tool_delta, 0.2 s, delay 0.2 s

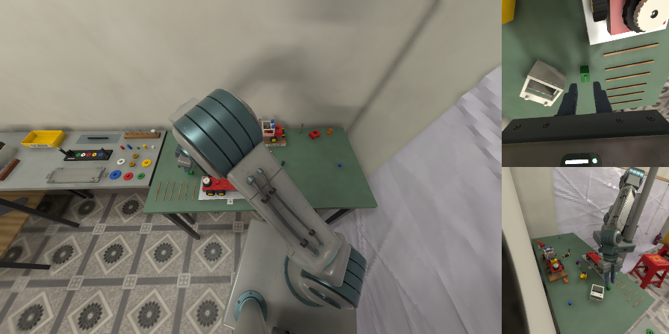R -258 617 399, -30 95 2, -9 0 -100, 25. Base. Camera 675, 1 84 54, 100 -1 0

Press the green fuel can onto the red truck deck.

R503501507500500500500 B500500500
